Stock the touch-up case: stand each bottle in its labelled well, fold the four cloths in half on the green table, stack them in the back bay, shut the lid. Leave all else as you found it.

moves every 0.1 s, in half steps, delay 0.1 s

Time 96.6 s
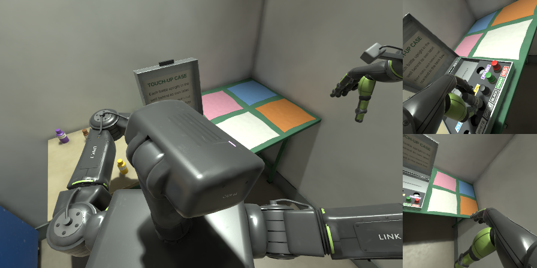C542 R599573364499600499501501600096t515488623i521606624m504606625r487607622l472604602e610573284 L498650388500600501496501400018t515470624i523435625m506438625r490458556l478458551e421600373

hold
L498496498
L496496496
hold
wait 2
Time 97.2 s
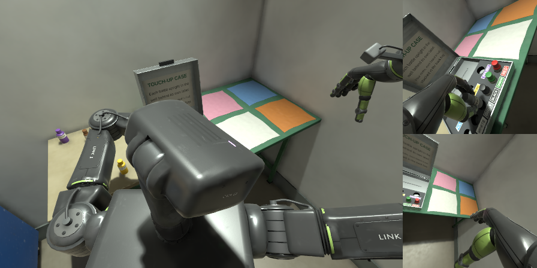C542 R599573364499600500501501600096t515488623i521606624m504606625r487607622l472604602e610573284 L498649387500600501496501400018t515470624i523435625m506438625r490458556l478458551e421599373

L500504500
L500508498
L498512496
L498512496
L498510498
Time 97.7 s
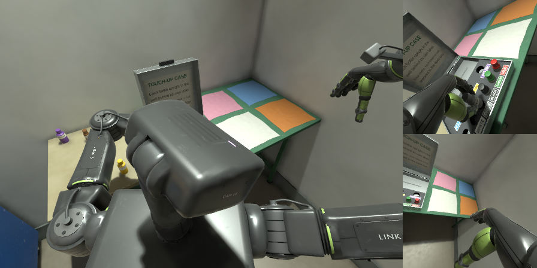C542 R599573364499600499501501600096t515488623i521606624m504606625r487607622l472604602e610573284 L498651387500600501496501400018t515470624i523435625m506438625r490458556l478458551e421601374

L498508500
L498508500
L498508498
L500506498
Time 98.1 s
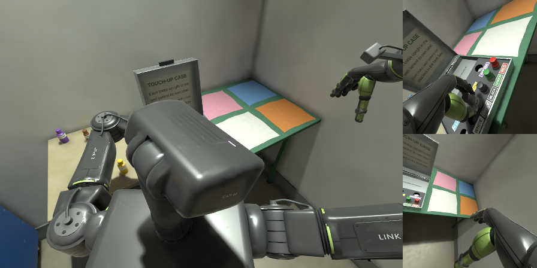C542 R599573364499600499501501600096t515488623i521606624m504606625r487607622l472604602e610573284 L498654387500600501496501400018t515470624i523435625m506438625r490458556l478458551e421602374

L500506500
hold
L498500498
hold
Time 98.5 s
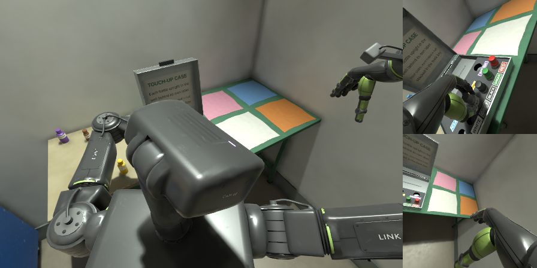C542 R599573364499600499501501600096t515488623i521606624m504606625r487607622l472604602e610573284 L498655387500600501496501400018t515470624i523435625m506438625r490458556l478458551e421603374

hold
L498504498
L498512498
L498514498
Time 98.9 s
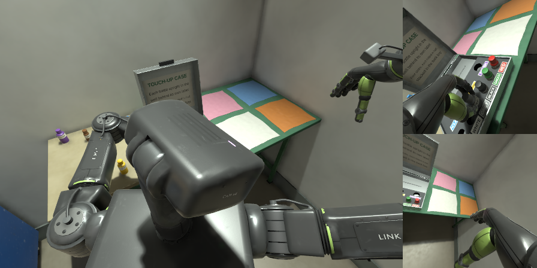C542 R599573364499600499501501600096t515488623i521606624m504606625r487607622l472604602e610573284 L498656387500600502496502400018t515470624i523435625m506438625r490458556l478458551e421603374

L498514498e506500500
L498514498
L498512498
L498506498
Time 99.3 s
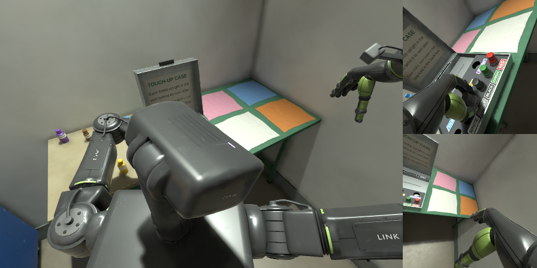C542 R599573364499600499501501600096t515488623i521606624m504606625r487607622l472604602e610574284 L498659387500600501496501400018t515470624i523435625m506438625r490458556l478458551e421604374

L498502498
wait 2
Lt501490497i499506498m500505498
Lt500497499i500502499m500502499
Lt500501500i500499500m500499500
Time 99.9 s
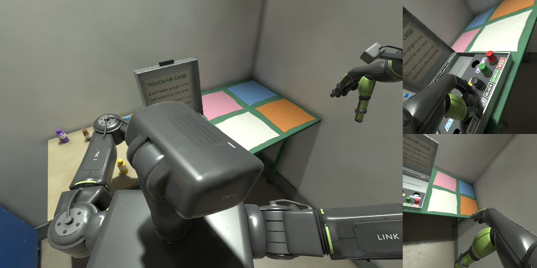C542 R599573364499600499501501600096t515488623i521606624m504606625r487607622l472604602e610573284 L498660387500600501496501400018t515470624i523435625m506438625r490458556l478458551e421605374

Lt500503500i500497500m500497500
Lt500505500i500495500m500495500
Lt500508500i500492500m500490500r500500503l500501504
L498498500t500506500i500495500m500492500r500501504l500501503
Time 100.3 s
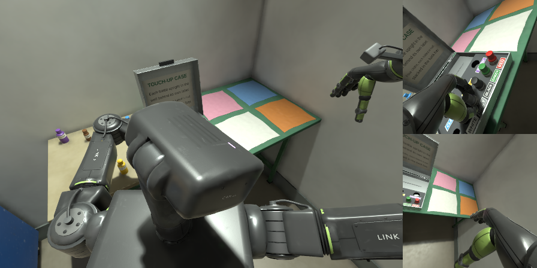C542 R599573364499600499501501600096t515488623i521606624m504606625r487607622l472604602e610573284 L498660387500600501496501400024t515473624i524432625m506435626r490458556l478458551e421605374

Lt500503500i500498500m500496500r500502507l501502506
Li500501500r500501504l500500503
Lr500500504l500500503
Lr500500502l500500502
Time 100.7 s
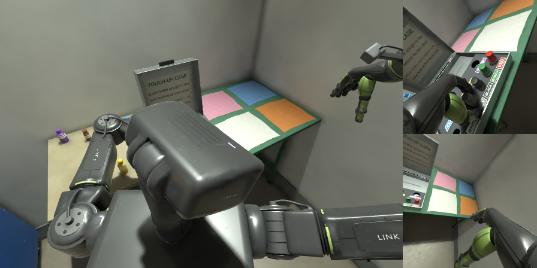C542 R599573364499600500501501600096t515488623i521606624m504606625r487607622l472604602e610573284 L498660387500600501496501400036t515478624i524428625m506428626r490459562l478460556e421605374

L498488498r500500502
L498478498r500500502
L498470500r500500502l501500501
L498464500
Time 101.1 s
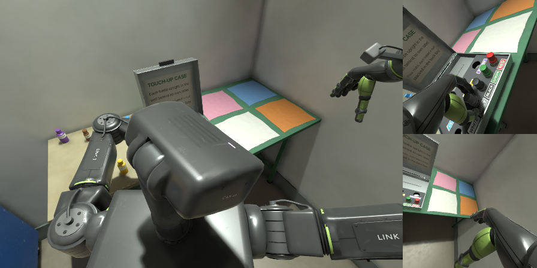C542 R599573364499600499501501600096t515488623i521606624m504606625r487607622l472604602e610573284 L498658387500600501496501400035t515478624i524428625m506428626r490459565l478460558e421604374

L500460498r500501501
L500462498l500501501
L500468498
L498476498
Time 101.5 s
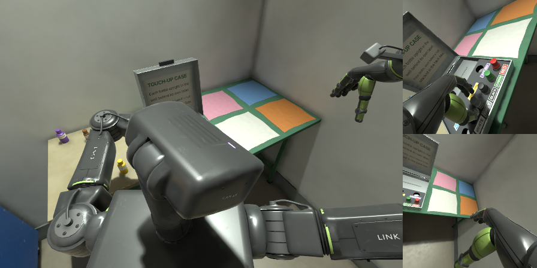C542 R599573364499600499501501600096t515488623i521606624m504606625r487607622l472604602e610573284 L498650387500600502496502400035t515478624i524428625m506428626r490460566l479460559e421600373

L498484500
hold
hold
hold
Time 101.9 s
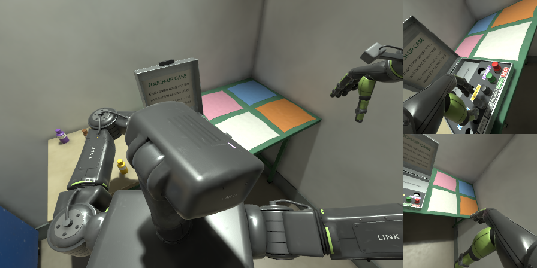C542 R599573364499600499501501600096t515488623i521606624m504606625r487607622l472604602e610573284 L498647387500600501496501400035t515478624i524428625m506428626r490460566l479461560e421598373

L488490499
L476480498
L464468497
L452460496e457474487
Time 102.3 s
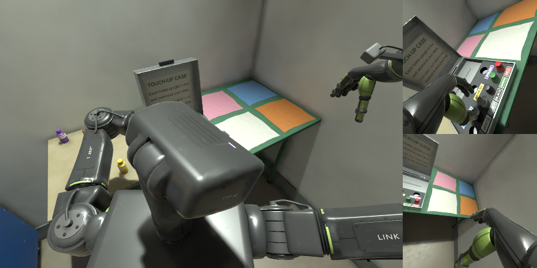C542 R599573364499600499501501600096t515488623i521606624m504606625r487607622l472604602e610573284 L495644387500600502496502400035t515478624i524428625m506428626r490460566l479461560e418597373

L436462501500498500500
L422468508500496500500
L415482513498496500500
L413492515498496500500
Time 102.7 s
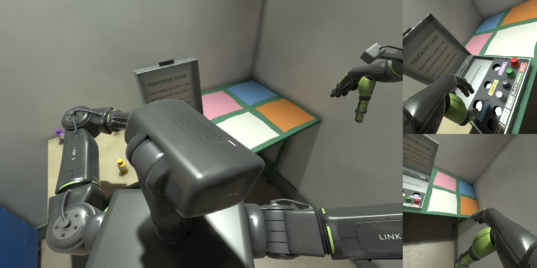C542 R599573364499600500501500600096t515488623i521606624m504606625r487607622l472604602e610573284 L480637388501600502498502400035t515478624i524428625m506428626r490460566l479461560e405594369

L413498517500496500500
L413498519500494502500e427506457
L413498519498494502500e430506453
L413498517498496500500e434512449
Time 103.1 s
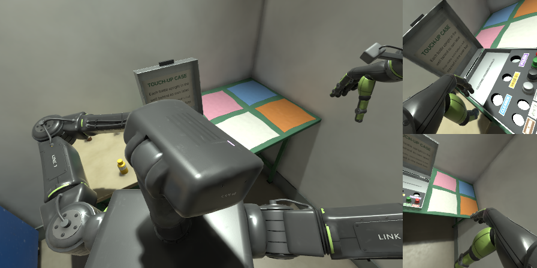C542 R599573364499600500501500600096t515488623i521606624m504606625r487607622l472604602e610573284 L461636392500600501502501400035t515478624i524428625m506428626r490460566l479461560e387596360

L413500517500496500500e436512445
L413500519500494500500
L413498523500494500500
L416498526500494500500
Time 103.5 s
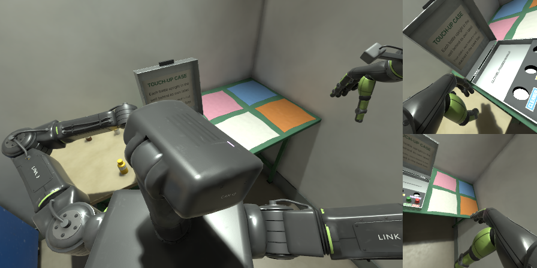C542 R599573364499600500501500600096t515488623i521606624m504606625r487607622l472604602e610574284 L443637396500600500505500400035t515478624i524428625m506428626r490460566l479461560e373599348

L416498532500494500500
L419498536500496500500t500501500i500499500m500499500
L423500540500494500500
L425500546500494500500t500502500i500497500m500498500
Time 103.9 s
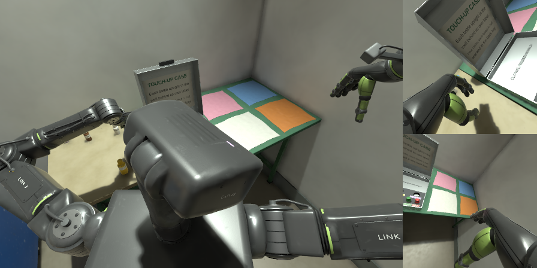C542 R599573364499600500501500600096t515488623i521606624m504606625r487607622l472604602e610574284 L425636403500600500509500400036t515479624i524428625m506428626r490460566l479461560e364602338

L430498551500494500500t500502500i500498500
L432498553500494500500t500503500i500497500m500497500e495498492
L436500557500494502500
L438498561502494502500t500503500i500498500m500497500
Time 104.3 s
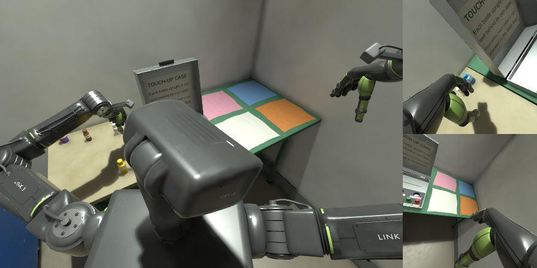C542 R599573364499600500501500600096t515488623i521606624m504606625r487607622l472604602e610574284 L409636415500600499514499401041t515481624i524425625m506425626r490460566l479461560e362603335

L441500565502494500500
L441498565502494500500t500503500i500498500m500498500
L443500563500494500500i500498500
L442500561500494500500t500503500i500497500m500498500
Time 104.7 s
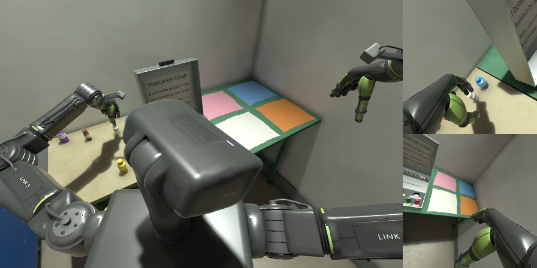C542 R599573364499600500501500600096t515488623i521606624m504606625r487607622l472604602e611574284 L396636429500600500518500402046t515484624i524423625m506423626r490460566l479461560e365603339

L450506554502494500500
L461512543502494500500
L472524530
L483532519
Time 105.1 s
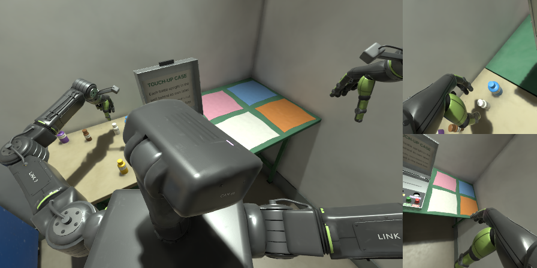C542 R599573364500600500501500600096t515488623i521606624m504606625r487607622l472604602e611574284 L386639441501600499522499402050t515486624i524421625m506421626r490460566l479461560e369604345

L493538509e500508500
L498540502
L500534498
L500530498
